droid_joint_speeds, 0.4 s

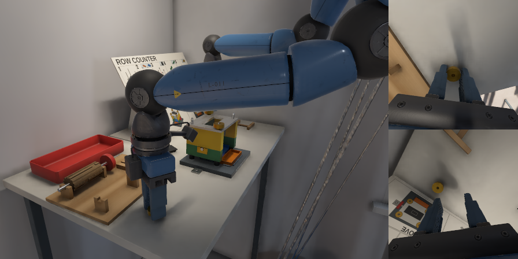R joints 4 14 74 0 -88 -53, 519 -246 78, 0 0 -100, -76 65 0, 43. L joints 15 -4 85 0 -81 44, 387 297 17, 0 0 -100, -86 52 0, 26. Torso joints 808. Base. Camera 129 626 326, 44 -83 -34, -88 -47 2

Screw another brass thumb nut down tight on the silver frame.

[0.15, 0.15, -0.30, 0.00, 0.14, -1.29, 0.54, 0.00, 0.00, 0.00, 0.00, 0.00, 0.00, 0.78, 0.000, 0.000, 0.000, 0.000]
